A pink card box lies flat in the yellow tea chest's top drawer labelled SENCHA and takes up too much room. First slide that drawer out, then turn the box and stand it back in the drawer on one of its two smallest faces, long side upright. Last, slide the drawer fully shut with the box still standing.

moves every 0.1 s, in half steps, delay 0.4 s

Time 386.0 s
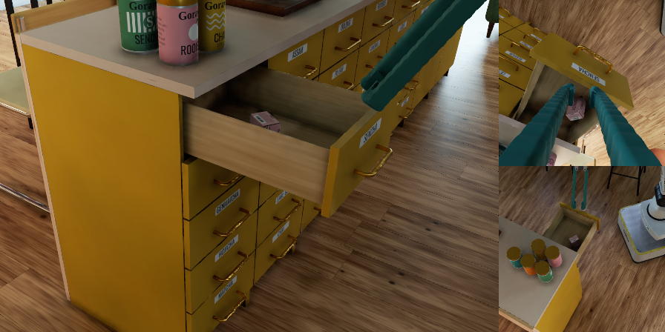C532 R563602480453587516483509402030e608476342

R541582474505534482486
R525592480502530485500
R510598488502526487500
R497590494500520492500
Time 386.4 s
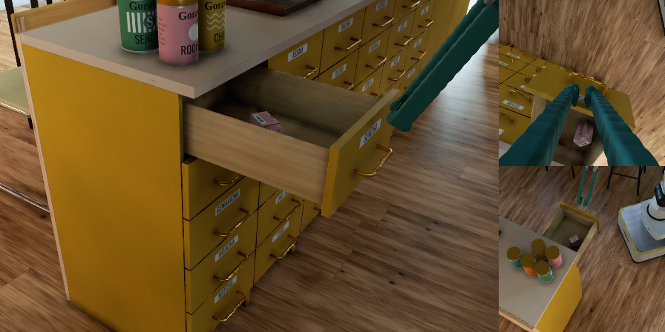C532 R575611473469591529462516409011e607474323

R490570498500512494500
R490550501500508497500
R492534500
R496518501500502500500
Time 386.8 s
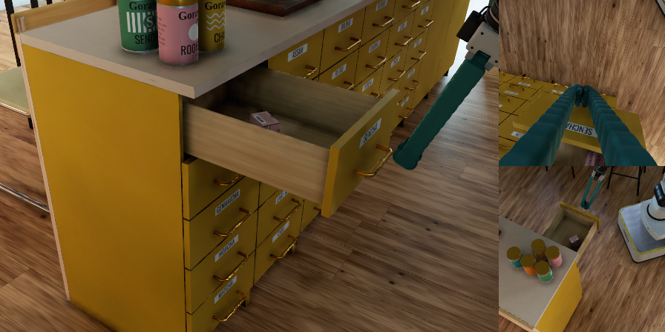C532 R580631469484592536445522419000e607474317

R500506500
hold
hold
R493500504
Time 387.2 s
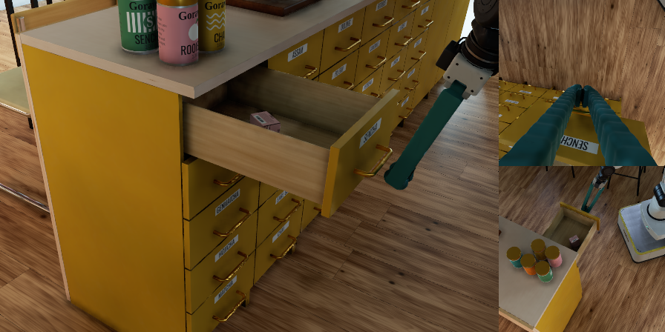C532 R578640469488592537442523422000e606474323

R484500509
R477500513
R472500517
R465500521
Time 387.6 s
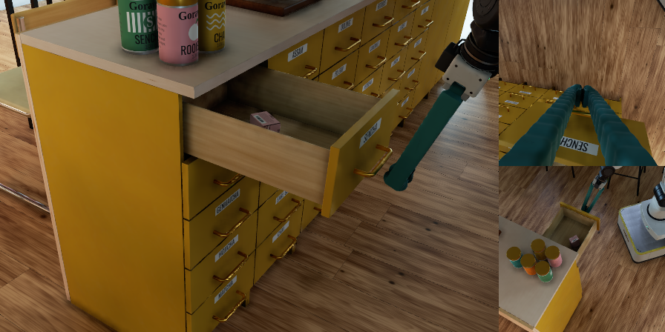C532 R578641469488592537441523422000e605474323

R458500528
R446498533
R436498540
R424498548
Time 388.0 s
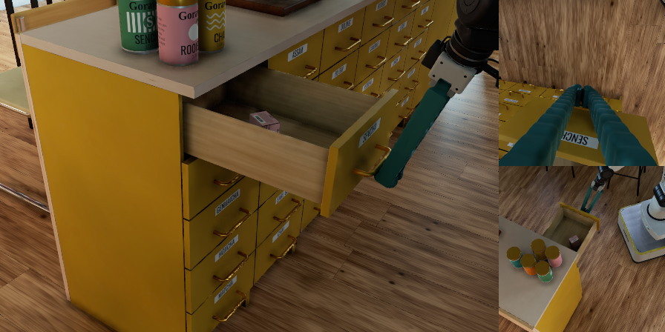C532 R573641472488592537441523422000e605474327

R417498552
R414498554
R413498553
R413498553
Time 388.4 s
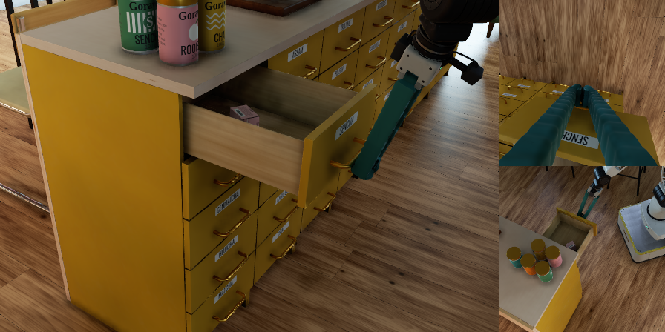C532 R561641480489592536441523422000e601475335

R411498554
R414498554
R413498553
R416498553
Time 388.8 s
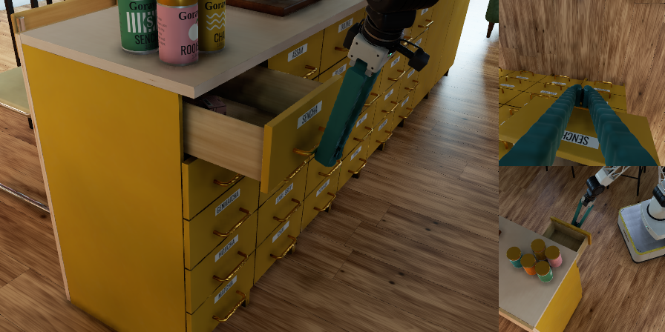C532 R543641491489593536441523422000e594478348

R417498552
R424498548
R436498540
R448498532
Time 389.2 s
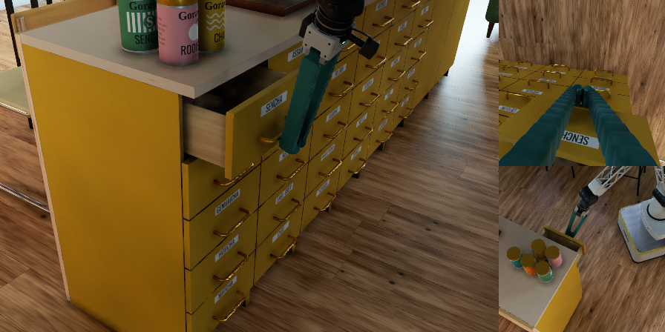C532 R525641503489593536441523422000e585482360

R458498525
R469498520
R477498513
R483498511
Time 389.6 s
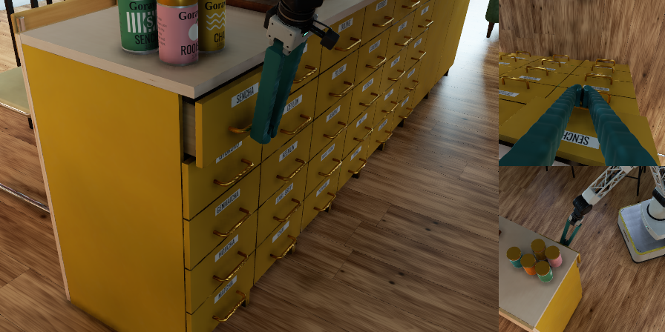C532 R511641512489593536441523422000e577486371

R484498509
R490498507
hold
hold
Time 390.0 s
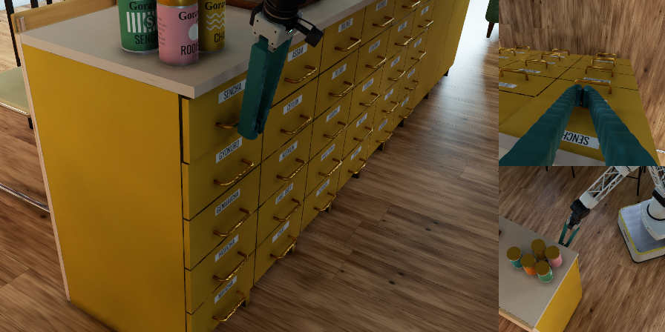C532 R504641516488592536441523422000e573489375

R504498499
R515496492500500500510
R532490479499500499508
R547484471499500499535
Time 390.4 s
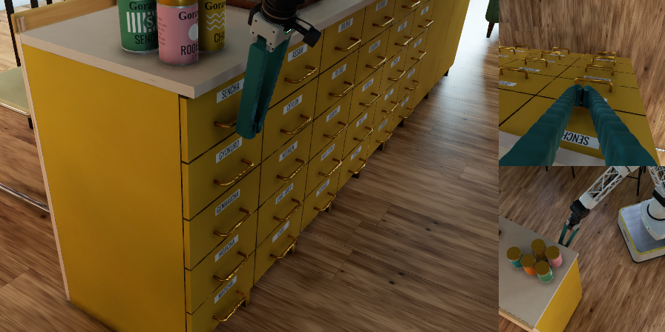C532 R504641517487592537441523422000e572489376

R557468464
R563452462500500500540
R566440459500500500540
R564442460499502499540
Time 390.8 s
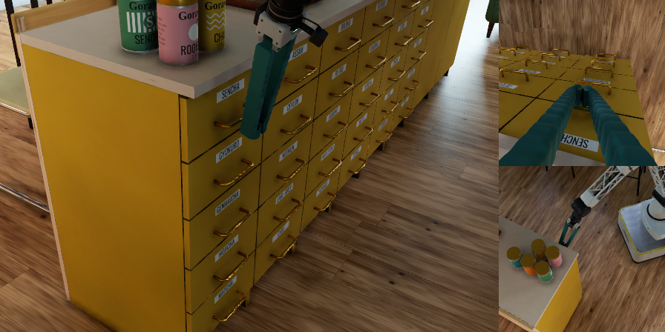C532 R507640514488592537442523422000e574488374

R555450466497502497540
R544458474497500497540
R532472482497500497540
R522480488499500499540
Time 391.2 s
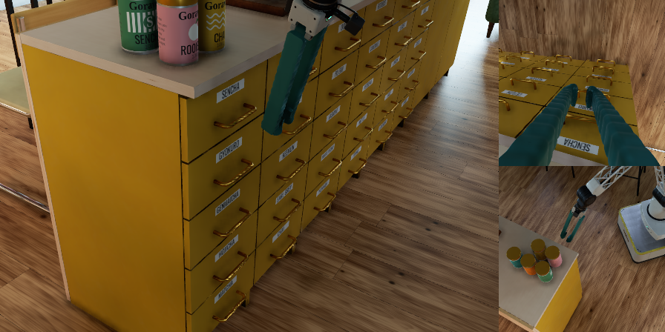C532 R521629506487592538442523422024e584482361

R510490493499500499534
hold
hold
hold
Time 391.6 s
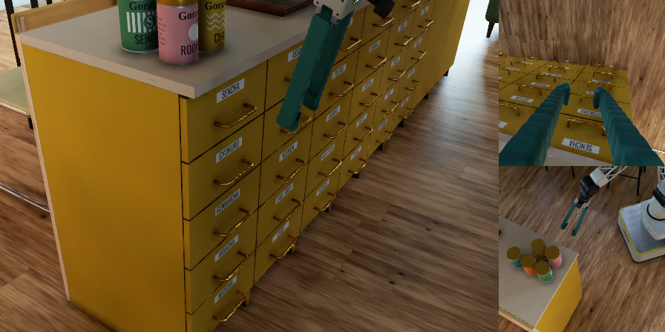C532 R529621500487592537442523422060e590479351

hold
R500500500
hold
hold
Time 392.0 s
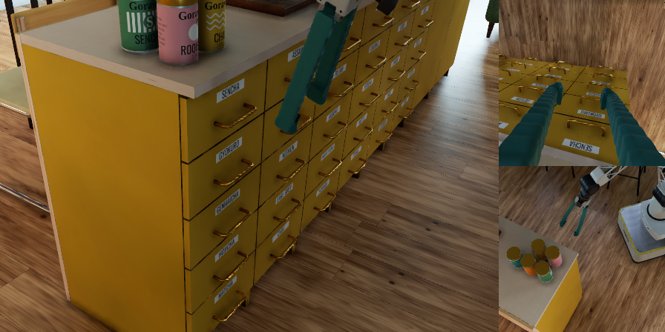C532 R530621500487592536442523422090e591478350

hold
hold
hold
hold
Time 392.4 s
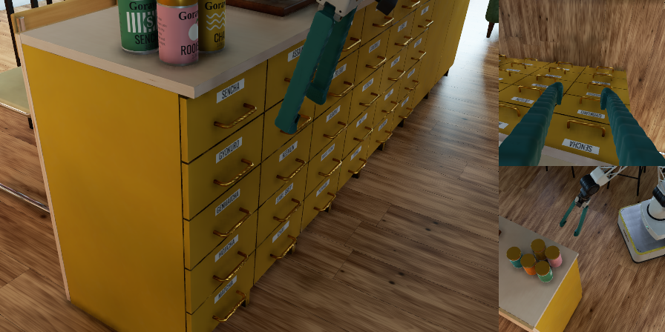C532 R530621500488592536442523422090e591478350

hold
hold
hold
hold
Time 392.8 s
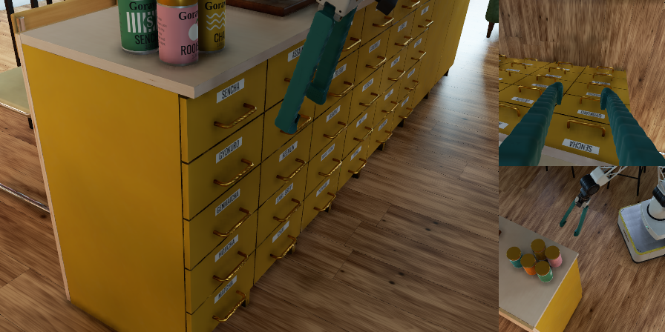C532 R530621500488592536442523422090e591478350

done
